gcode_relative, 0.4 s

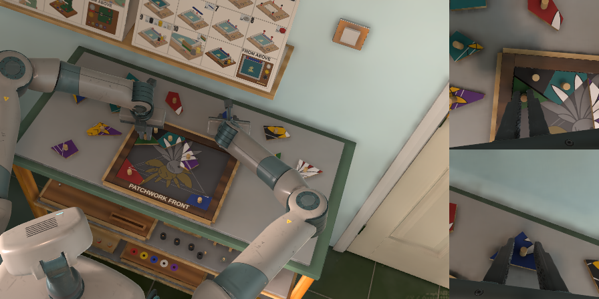R 848 -92 45, 71 21 -67, 28 -96 0, 37. L 675 125 49, 18 5 -98, 23 -97 0, 12. Base. Camera -192 -312 1451, 54 11 -83, 34 -93 10

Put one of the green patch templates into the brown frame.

T1 G91 G1 X0.3 Y0.0 Z-1.0 A0.0 B0.0 C0.0 S3.8
T2 G91 G1 X1.2 Y0.9 Z-1.2 A0.0 B0.0 C0.0 S26.6
